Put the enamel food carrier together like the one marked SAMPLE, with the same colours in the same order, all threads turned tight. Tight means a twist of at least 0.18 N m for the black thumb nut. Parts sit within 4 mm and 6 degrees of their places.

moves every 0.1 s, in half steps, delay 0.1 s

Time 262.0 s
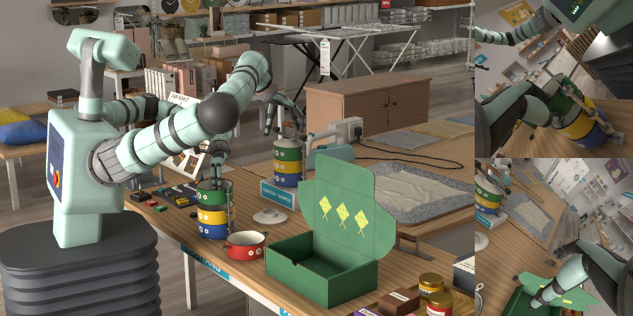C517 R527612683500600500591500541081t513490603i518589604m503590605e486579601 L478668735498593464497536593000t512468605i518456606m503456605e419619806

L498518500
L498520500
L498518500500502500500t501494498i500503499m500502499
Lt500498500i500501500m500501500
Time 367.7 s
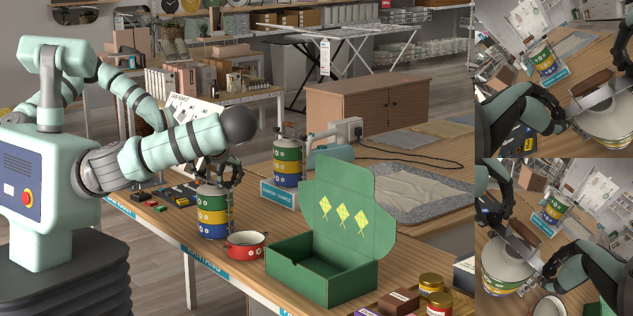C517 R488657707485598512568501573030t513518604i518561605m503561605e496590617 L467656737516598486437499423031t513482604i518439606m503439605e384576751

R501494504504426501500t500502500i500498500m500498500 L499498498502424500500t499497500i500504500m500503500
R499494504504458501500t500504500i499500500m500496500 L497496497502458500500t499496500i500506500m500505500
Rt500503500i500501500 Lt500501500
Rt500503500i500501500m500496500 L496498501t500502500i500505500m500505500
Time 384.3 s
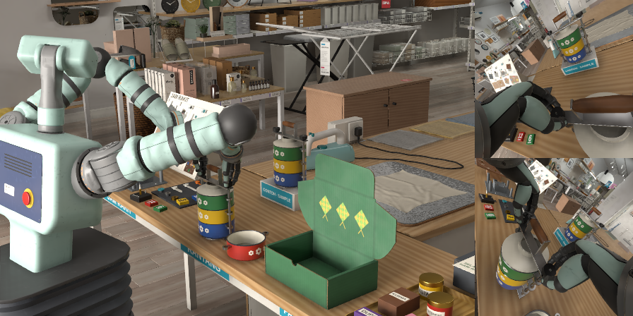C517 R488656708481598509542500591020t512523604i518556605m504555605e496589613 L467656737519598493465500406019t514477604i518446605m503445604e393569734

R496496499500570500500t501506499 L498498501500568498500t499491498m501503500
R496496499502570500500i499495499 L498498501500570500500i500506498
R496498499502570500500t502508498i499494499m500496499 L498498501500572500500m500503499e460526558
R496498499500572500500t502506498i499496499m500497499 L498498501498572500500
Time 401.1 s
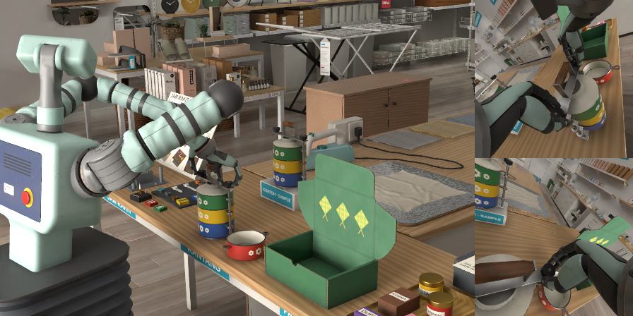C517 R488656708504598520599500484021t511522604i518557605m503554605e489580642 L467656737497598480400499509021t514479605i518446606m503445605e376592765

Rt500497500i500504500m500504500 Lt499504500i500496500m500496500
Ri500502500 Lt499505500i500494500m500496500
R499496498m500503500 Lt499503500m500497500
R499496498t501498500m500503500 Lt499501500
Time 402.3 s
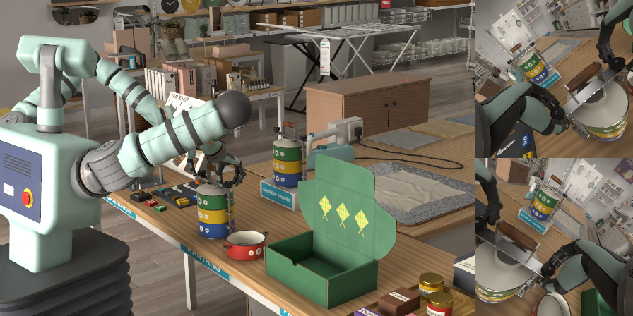C517 R488657708488598516581501559030t512518604i518561605m503561605e494583624 L467657737512598483421499438031t513483605i518439605m503439605e383571749

R500496502501406502500t501503500m500499500 L500496498502410499500t500494499i500504499m500501500
R501494502504424501500t500502500 L499496496502426500500t500496500i500503500m500503500
R501492504504458501500t500503500i500496500m500496500 L497496497502458500500t500494500i500505500m500505500
Rt500503500i500496500 Lt500501500m500505500
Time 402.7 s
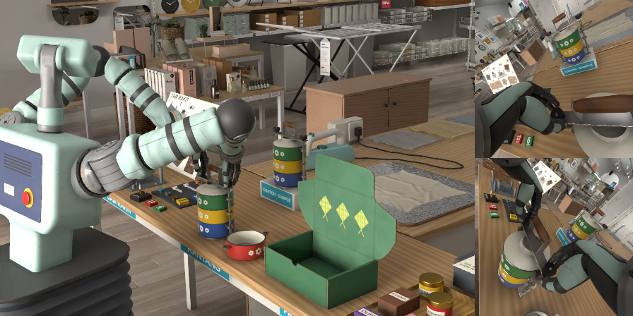C517 R488657708480598506531500595027t513520604i518559605m503560605e495586615 L468656738521598493471500404025t512479605i518442605m503441605e393568733

Ri500496500 L496498501500498500500t500501500i500505500m500505500
Rt500503500i500501500m500496500 Li500504500m500505500
Rt500498500 Lt500494499i500502500m500500499
Rm500496500 Lt501489498i500503499m500500499
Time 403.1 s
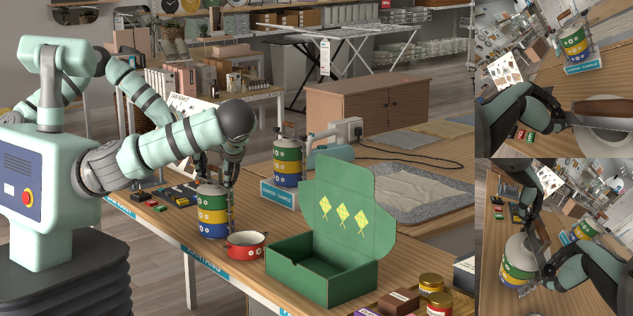C517 R488656709480598506529501596022t512522604i518557605m503555605e495586615 L467656738521598494473500404022t512480605i518446606m503446606e394568731

Rt501503500i500497500m500501500 Lt501486497i499505498m500501499
Rt501506499i500494499m500500499 Lt501488497i499506498m501503499
Rt501507499 Lt501490498m501504499
Lt501493498i500505498
Rt500506499i500495499m500498500
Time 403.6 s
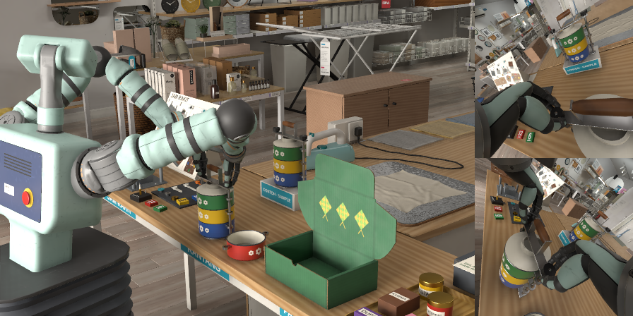C517 R488656709480598506529500596020t513523604i518556605m503555604e495586615 L467656738520598494473500404020t512477605i517446605m504444605e394568731

R496496501500504498500 L496498501500504500500t501492498m500503499
R496496499500520498500 L496496501500518500500
R495498497500536500500t501507499 L496496499500534500500
R495498497500552500500i499495499 L496498501500550500500e474506545
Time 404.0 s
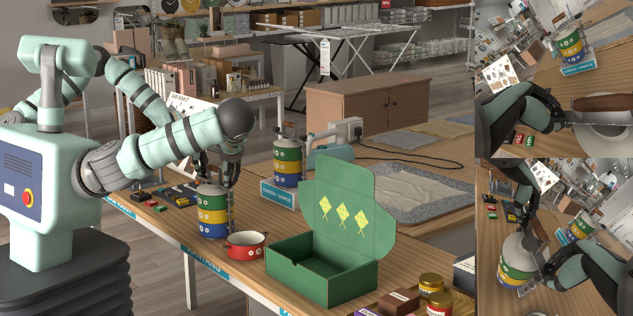C517 R488656708481598508539500592019t512523604i518556605m503554605e495585615 L467656738520598493464500407020t513478604i518446605m504445605e393568733

R497498497500566500500 L496498501500560500500
R496496499500570500500t502507498i499493498m500497499 L496496499500564500500t498491498
R496496499500570500500t502508498e493484550 L498498501500566500500t497490498i499506499
R496498499500570500500t502509497i499492498 L498498501498566500500t497490497m500504499
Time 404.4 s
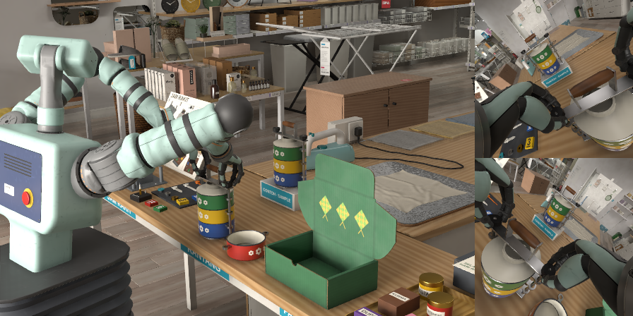C517 R488656708486598516578501563019t512524604i518556605m503554605e494584619 L467657737514598485427500432018t515476604i518447605m504445605e386570744

R496498499500570498500i499493498 L496498501498566500500
R496496499499570498500 L498498501500566500500
R496496499498566500500 L500498502500562498500i500507498
R499498498500556500500 L500498500499552498500
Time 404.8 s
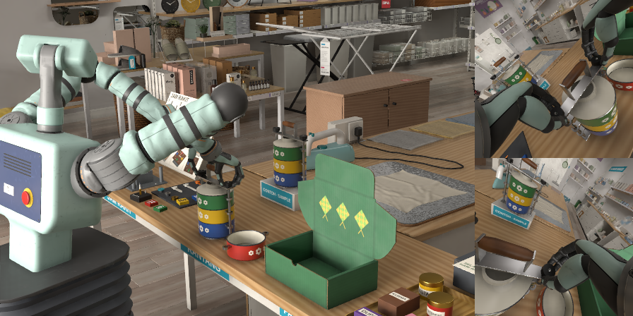C517 R488656708497598521599500515019t512523604i518555605m503554605e492580632 L467656737504598481403500476017t515476604i517447605m503445605e380576754

R499496498500544500500t502507499i500496499m500499500 L498496500498540500500t497494498i500504498m500502499
R499496498498528500500t501502500i500499500 L498496500498526500500t499498500i500501500m500501500
R500498498498514500500t501500500i500501500m500501500 L499498498498514500500t500501500i500499500m500499500
Rt502500500i500502500m500502500 L497498497500506500500t499502500i500499500m500498500
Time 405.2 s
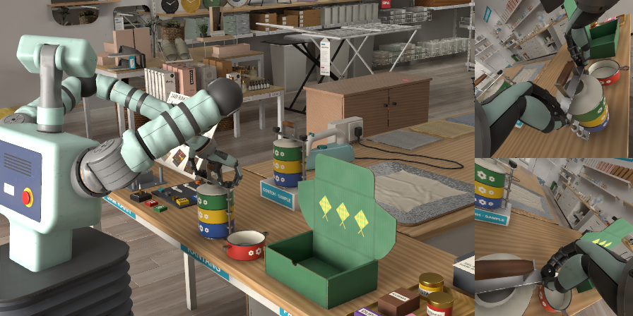C517 R488656708503598520599500487020t510521604i518555605m503554605e489579641 L467656738500598479400500501018t516476604i518446605m503445605e376588764

Rt502499500i500503500m500503500 Lt499502500i500498500m500497500
R499498498t502499500i500503500m500503500 L499498498t499503500i500498500m500497500
Rt502497500i500504500m500504500 Lt499504500i500495500m500496500
Lt498504500i500495500
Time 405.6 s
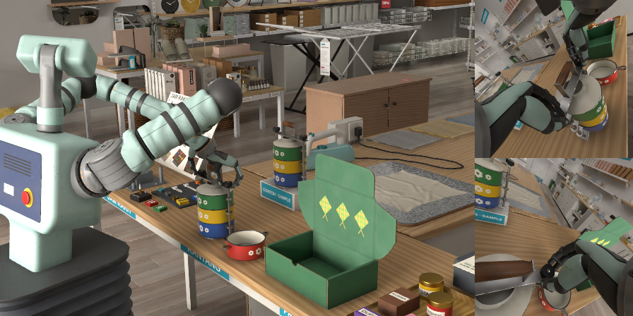C517 R488656708503598520599500485025t511519604i518558605m503557605e488579642 L467656737500598479400500503024t515479604i518444605m503442605e376590764

hold
R498496500500484500500m500502500 L496496499500488500500
R496496501500456500500 L496498501500466500500t499501500
R496496499502430500500i500501500 L498496500500448500500e528414437
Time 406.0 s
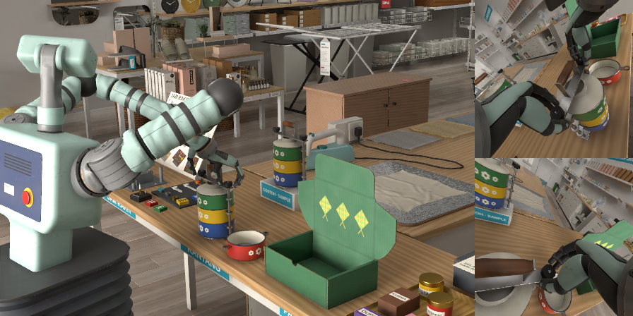C517 R488656709501598520600500495030t512517604i518560605m503560605e489579641 L467657738501598479400500495030t514482604i518439605m503439605e376588764

R499496498502414500500m500501500 L497496497500436502500
R500496498502406500500 L497496497501430502500e533444434
R500496498500400500500t501500500 L498496500502426500500
R500496502500404500500t501502500i500499500 L498496501500428498500t500498500i500501500
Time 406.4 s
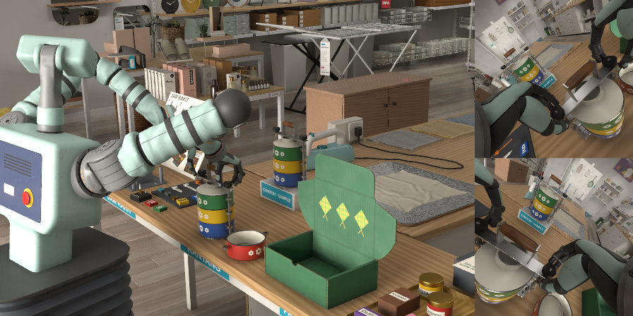C517 R487656708488598516581501558031t512517604i518561605m503561605e493582625 L467657738510598482414499449031t513482604i518439605m503439605e382571749

R499498504502416500500t501510498i499494499m500497499e500504467 L498498501500436498500t500491498i500505499m501502499
R501496504504440501500t500504500i500496500m500496500 L498498500500454500500t500496500i500504500m501504500
R499492504502472500500t500503500i500496500 L498496500502478500500t500496500i500504500
R498494501t500497501i500502501m500496501 Lt500503501i500503501m500503501
